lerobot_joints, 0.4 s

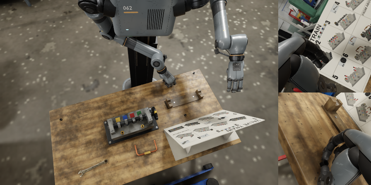R joints -24 3 -73 82 -42 -38 35, 165 183 801, 1 2 -100, 65 76 2, 1, tips 17 32 107, 25 57 108, 6 44 72, -13 40 64. L joints -62 41 23 141 37 -31 -6, 318 458 1054, 25 24 -94, -96 21 -20, 46, tips 17 -16 123, 26 -78 124, 6 -78 125, -15 -78 121. Torso joints 828. Base. Camera 720 -25 1819, -43 0 -90, 1 100 0
{"right_j1.pos": -23.7, "right_j2.pos": 2.7, "right_j3.pos": -73.0, "right_j4.pos": 82.1, "right_j5.pos": -42.4, "right_j6.pos": -38.2, "right_j7.pos": 34.5, "right_grip.pos": 2, "right_thumb_x.pos": 17.4, "right_thumb_y.pos": 32.3, "right_thumb_z.pos": 106.6, "right_index_x.pos": 24.9, "right_index_y.pos": 56.9, "right_index_z.pos": 108.1, "right_middle_x.pos": 5.6, "right_middle_y.pos": 43.6, "right_middle_z.pos": 71.8, "right_ring_x.pos": -13.2, "right_ring_y.pos": 40.3, "right_ring_z.pos": 63.9, "left_j1.pos": -62.5, "left_j2.pos": 40.7, "left_j3.pos": 22.5, "left_j4.pos": 141.5, "left_j5.pos": 36.5, "left_j6.pos": -30.8, "left_j7.pos": -6.4, "left_grip.pos": 48, "left_thumb_x.pos": 16.7, "left_thumb_y.pos": -15.6, "left_thumb_z.pos": 123.3, "left_index_x.pos": 26.4, "left_index_y.pos": -77.8, "left_index_z.pos": 124.5, "left_middle_x.pos": 5.6, "left_middle_y.pos": -78.2, "left_middle_z.pos": 124.7, "left_ring_x.pos": -15.4, "left_ring_y.pos": -78.0, "left_ring_z.pos": 121.2, "t1.pos": 828.5, "forward.pos": 0.0, "left.pos": 0.0, "turn_left.pos": 0.0}

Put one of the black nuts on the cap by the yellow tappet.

{"right_j1.pos": -24.6, "right_j2.pos": 3.7, "right_j3.pos": -74.0, "right_j4.pos": 87.0, "right_j5.pos": -40.7, "right_j6.pos": -41.5, "right_j7.pos": 31.6, "right_grip.pos": 0, "right_thumb_x.pos": 18.3, "right_thumb_y.pos": 37.1, "right_thumb_z.pos": 105.3, "right_index_x.pos": 24.9, "right_index_y.pos": 50.9, "right_index_z.pos": 106.2, "right_middle_x.pos": 5.6, "right_middle_y.pos": 43.7, "right_middle_z.pos": 66.8, "right_ring_x.pos": -13.2, "right_ring_y.pos": 40.4, "right_ring_z.pos": 60.3, "left_j1.pos": -62.5, "left_j2.pos": 40.7, "left_j3.pos": 22.5, "left_j4.pos": 141.4, "left_j5.pos": 36.5, "left_j6.pos": -30.8, "left_j7.pos": -6.4, "left_grip.pos": 48, "left_thumb_x.pos": 16.7, "left_thumb_y.pos": -15.5, "left_thumb_z.pos": 123.3, "left_index_x.pos": 26.3, "left_index_y.pos": -77.3, "left_index_z.pos": 124.6, "left_middle_x.pos": 5.6, "left_middle_y.pos": -78.1, "left_middle_z.pos": 124.7, "left_ring_x.pos": -15.3, "left_ring_y.pos": -78.2, "left_ring_z.pos": 121.2, "t1.pos": 828.4, "forward.pos": 0.1, "left.pos": 0.0, "turn_left.pos": 0.0}
